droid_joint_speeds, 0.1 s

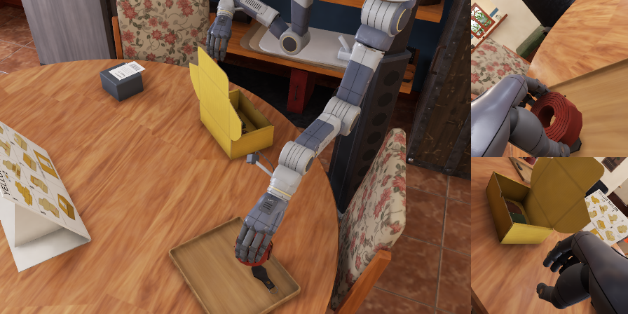R joints 43 8 9 100 54 -114 -86, 353 -300 137, 15 21 -97, 55 80 25, 26, tips 15 26 124, 21 67 125, 4 67 125, -13 68 122, -27 70 110. L joints 26 27 11 72 -3 -49 -3, 559 512 109, 18 12 -98, -81 -55 -22, 81, tips 15 0 125, 21 -96 126, 4 -96 126, -13 -92 121, -28 -93 108. Torso joints 660. Base. Camera 856 1138 1038, -27 -68 -68, -94 35 2

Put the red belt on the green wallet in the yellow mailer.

[0.00, 0.00, 0.00, 0.00, 0.00, 0.00, 0.00, 0.72, 0.000, 0.000, 0.000, 0.000, 0.000, 0.000, 0.000, 0.000, 0.000, 0.000, 0.000, 0.000, 0.000, 0.000, 0.000, 0.05, -0.69, -0.04, 1.01, 0.64, -0.42, -0.57, 0.32, 0.000, 0.000, 0.000, 0.000, 0.000, 0.000, 0.000, 0.000, 0.000, 0.000, 0.000, 0.000, 0.000, 0.000, 0.000, 0.000, 0.000, 0.000, 0.00]
